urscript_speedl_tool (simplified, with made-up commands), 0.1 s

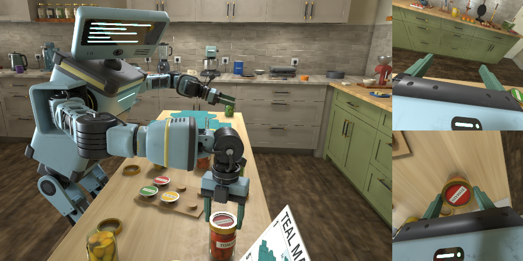R 75 447 602, 0 100 0, 94 0 -35, 72. L 182 303 1339, 95 27 -14, -15 0 -99, 110. Base. Camera 553, 0 32 95, 100 -1 0

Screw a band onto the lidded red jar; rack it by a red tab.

right: speedl(in_tool([0.003, -0.001, 0.001, 0.00, 0.00, 2.08]), a=5)
right: rq_move(122)
left: speedl(in_tool([0.000, 0.000, 0.000, 0.00, 0.00, 0.00]), a=5)
left: rq_move(0)
set_base([0.000, 0.000, 0.00])
